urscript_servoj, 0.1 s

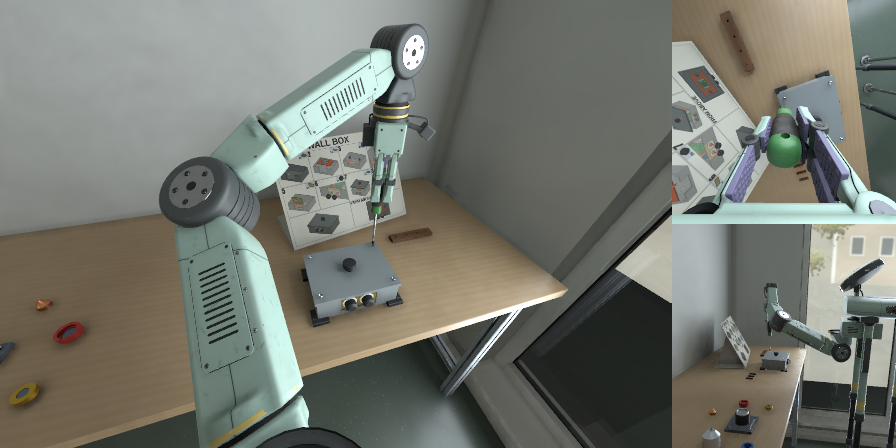R joints -17 113 66 83 68 114 33, 658 -243 234, 0 0 -100, -94 33 0, 31. Torso joints 597. Base. Head -16 37. Camera 239 -23 490, 77 -21 -61, -27 -96 0
servoj([-0.2891, 1.9675, 1.1577, 1.4455, 1.1882, 1.9970, 0.5824])
rq_move(190)
set_torso([0.597])
set_base([0.000, 0.000, 0.0000])
set_head([-0.2724, 0.6523])

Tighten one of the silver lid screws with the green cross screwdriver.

servoj([-0.2898, 1.9601, 1.1578, 1.4550, 1.1951, 1.9983, 1.1043])
rq_move(255)
set_head([-0.2709, 0.6524])
